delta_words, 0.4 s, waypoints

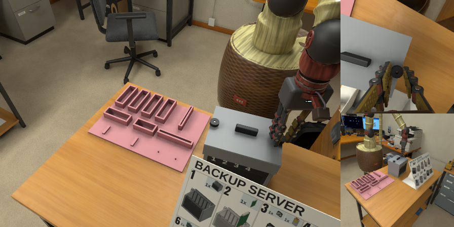R 307 526 426, 0 100 0, 100 0 2, 24. Camera 737, 1 72 69, 100 -2 0

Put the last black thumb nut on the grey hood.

R left 3 down 3 near 1 cw 1 open 11
